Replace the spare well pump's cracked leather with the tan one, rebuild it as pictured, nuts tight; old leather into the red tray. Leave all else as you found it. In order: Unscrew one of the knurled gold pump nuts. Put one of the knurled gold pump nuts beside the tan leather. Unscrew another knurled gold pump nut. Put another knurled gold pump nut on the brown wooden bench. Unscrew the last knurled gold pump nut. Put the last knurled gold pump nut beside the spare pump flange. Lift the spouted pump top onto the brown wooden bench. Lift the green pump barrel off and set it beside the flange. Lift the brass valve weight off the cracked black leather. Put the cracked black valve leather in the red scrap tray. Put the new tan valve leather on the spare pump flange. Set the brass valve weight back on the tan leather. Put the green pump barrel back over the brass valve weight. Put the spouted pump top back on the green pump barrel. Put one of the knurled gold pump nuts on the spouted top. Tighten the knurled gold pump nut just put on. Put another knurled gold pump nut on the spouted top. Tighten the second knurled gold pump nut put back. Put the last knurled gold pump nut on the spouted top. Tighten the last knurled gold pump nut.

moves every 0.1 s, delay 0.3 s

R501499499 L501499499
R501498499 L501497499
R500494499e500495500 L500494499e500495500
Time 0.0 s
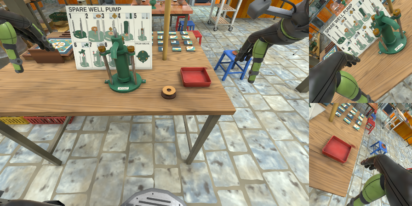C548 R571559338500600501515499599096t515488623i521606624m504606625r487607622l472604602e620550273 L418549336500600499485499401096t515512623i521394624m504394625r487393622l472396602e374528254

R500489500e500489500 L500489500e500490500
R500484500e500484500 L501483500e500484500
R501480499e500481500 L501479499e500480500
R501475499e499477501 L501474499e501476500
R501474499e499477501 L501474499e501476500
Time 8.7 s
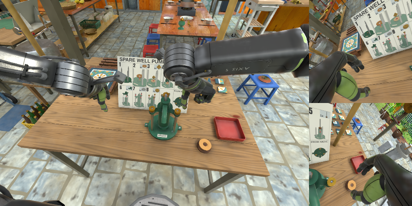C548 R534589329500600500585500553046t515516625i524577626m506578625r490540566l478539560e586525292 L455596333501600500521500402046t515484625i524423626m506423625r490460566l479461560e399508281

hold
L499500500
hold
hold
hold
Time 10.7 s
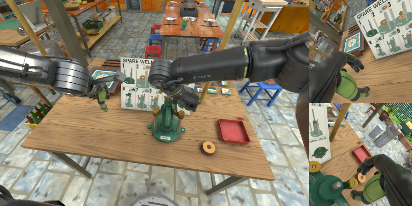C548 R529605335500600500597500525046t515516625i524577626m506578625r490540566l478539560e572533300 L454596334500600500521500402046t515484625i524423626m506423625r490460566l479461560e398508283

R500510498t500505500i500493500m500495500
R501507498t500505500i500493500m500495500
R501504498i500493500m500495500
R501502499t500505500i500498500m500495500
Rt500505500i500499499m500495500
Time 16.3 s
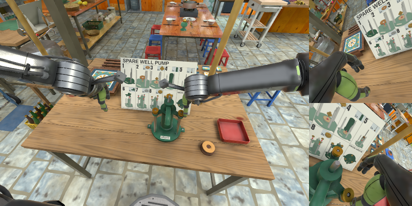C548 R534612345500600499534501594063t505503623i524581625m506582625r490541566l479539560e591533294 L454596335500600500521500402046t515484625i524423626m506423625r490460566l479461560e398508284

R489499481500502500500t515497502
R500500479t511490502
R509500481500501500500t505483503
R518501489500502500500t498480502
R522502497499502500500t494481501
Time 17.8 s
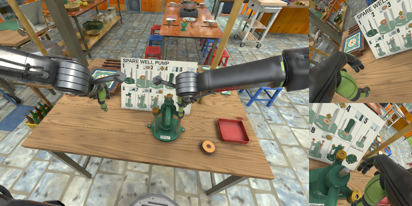C548 R530611345500600500542501591068t508498623i524581625m506582625r490541566l479539560e586532297 L454596335500600500521500402046t515484625i524423626m506423625r490460566l479461560e398508284

R520498494501501500500t500518498
R523498502500502499500
R520498512500502499500t493518498
R514498520501502500500
R500499519
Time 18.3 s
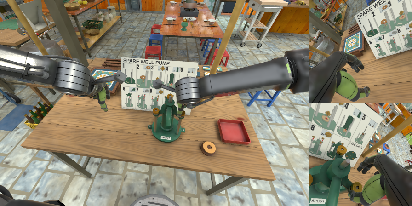C548 R532611339499600500545500589054t520512624i524581625m506582625r490541566l479539560e590531294 L454596334500600500521500402046t515484625i524423626m506423625r490460566l479461560e399508283

R490499513500501500500t502495501
R484498504500502499500t502486502
R484498495t502485502
R489498487501502500500t501490501
R495500482t500489501
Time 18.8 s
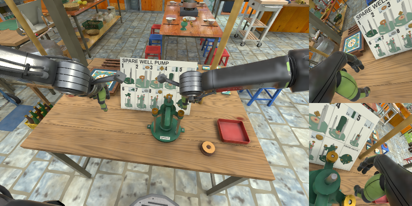C548 R534611346500600500548500588041t514526623i524581625m506582625r490541566l479539560e587532295 L454596334500600500521500402046t515484625i524423626m506423625r490460566l479461560e398508282

R504501480500501500500t497487501
R512501482499501500500t494487500
R519500490500502500500t491491500
R521499500500502500500t491498499
R516499510t495502500e505499497
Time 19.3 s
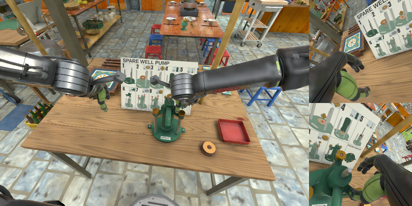C548 R530611341500600501550500586051t521515624i524581625m506582625r490541566l479539560e586532295 L454596334500600500521500402046t515484625i524423626m506423625r490460566l479461560e398508282

R508499515500501500500t498504500
R497499516500502500500t501505500
R489499512t505506501
R484498505501502500500t510507501
R481499497t514503502
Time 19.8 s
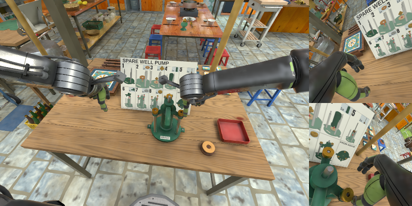C548 R537611343500600500553500585061t507505624i524581625m506582625r490541566l479539560e589532295 L454596334500600500521500402046t515484625i524423626m506423625r490460566l479461560e398508283

R482500489500502501500t517498502
R488501481t515491502
R499501478500502500500t508486501
R509500480500502499500t501488500
R509499485t497492500
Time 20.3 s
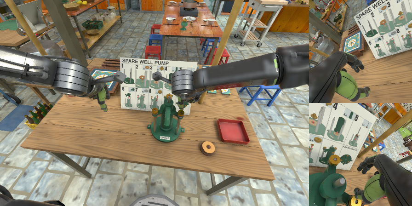C548 R531610345500600501555500583041t515525623i524581625m506582625r490541566l479539560e584532296 L454596334500600500521500402046t515484625i524423626m506423625r490460566l479461560e397508282

R503500488t496496500
R493500491t494501500
R487499493500500500500t494504500
R490499496
R496499497t498503500
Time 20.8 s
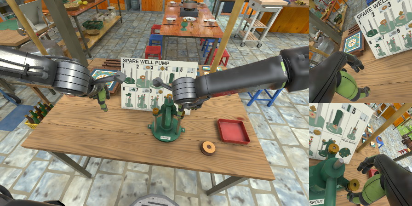C548 R533611337500600500557500582059t521508625i524581625m506582625r490541566l479539560e586531296 L454596334500600500521500402046t515484625i524423626m506423625r490460566l479461560e398508283

hold
hold
hold
hold
R500499500t500505500i500495500m500495500
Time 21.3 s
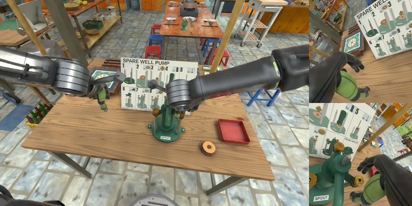C548 R529611334500600500557500582055t515512624i524581625m506582625r490541566l479539560e583531297 L454596334500600500521500402046t515484625i524423626m506423625r490460566l479461560e398508283

hold
Ri500495500m500495500
Rt500504500i500495500m500495500
Rt500504500i500495500m500495500
Rt500504500i500495500m500495500
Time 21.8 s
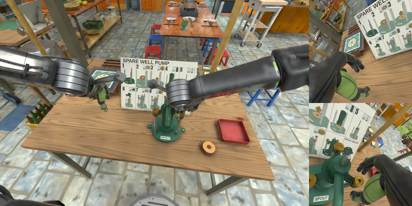C548 R529611335500600500557500582046t515516625i524577625m506578625r490541566l479539560e583531297 L454596334500600500521500402046t515484625i524423626m506423625r490460566l479461560e398508283

Rt500504500i500495500m500495500
R501499499t499504500i500495500m500496500
Rt499505500i500495500m500496500
Rt500505500i500495500m500496500
Rt500505500i500495500m500496500
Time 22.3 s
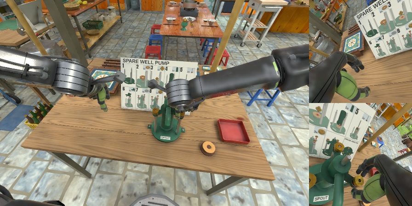C548 R529611335500600500557500582034t516521625i524569625m506570625r490541566l479539560e583531297 L454596334500600500521500402046t515484625i524423626m506423625r490460566l479461560e398508283

Rt500505500i500494500m500496500
R501499499t500505500i500499500m500496500
R501499499500499501500t500502499i499498499m500499500
R501499499500493501500t501512497i498493498m500496498r500500498l500501499
R501498499500486500500t502522493i498488496m499491496r500500497l501500497
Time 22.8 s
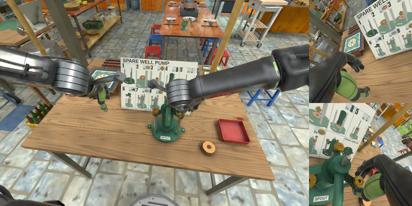C548 R529611335500600500557500582023t515526625i524563626m506565625r490541566l479539560e583531297 L454596334500600500521500402046t515484625i524423626m506423625r490460566l479461560e398508283

R501495499500482500500
R501494498500482500500r500500497l501501497
R501495498500488500500r500500497l501501497
hold
Ri498489497r500500497l500500498
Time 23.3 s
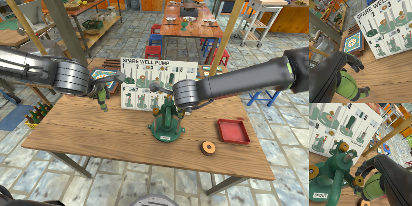C548 R529610335500600500536500593020t515528624i524563625m506564625r490540563l479539557e589530294 L454596334500600500521500402046t515484625i524423626m506423625r490460566l479461560e398508283

hold
R501498499r500501497l500500498
R501495499
R503492498i498488496r500501497l500501498
R513494494
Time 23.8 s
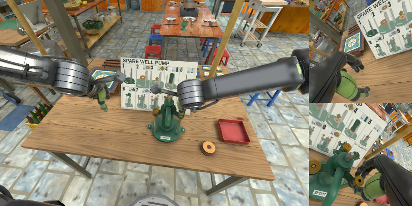C548 R529609335500600500532500595020t515529624i524563626m506564625r490541559l479540554e590530293 L454596334500600500521500402046t515484625i524423626m506423625r490460566l479461560e398508283

R524502489500498500500
R530520487500497501500t501520494r499501499l500501499e525510488
R529537488500497501500e523519492
R523548490500496500500
R518551492500496500500
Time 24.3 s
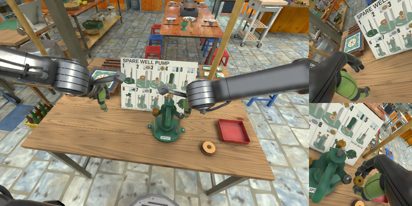C548 R537611332500600500531500595019t515529624i524563626m506564625r490542556l478541551e598530289 L454596334500600500521500402046t515484625i524423626m506423625r490460566l479461560e398508283

R515552494501497500500t502522492i498487495m500490496r500501500
R514552494501497500500t502525491i497486495m500489495e511545498
R513548494500497500500t503528490i497485495m500488495e511543496
R511542494500498500500e508538494
R507531496e506531494
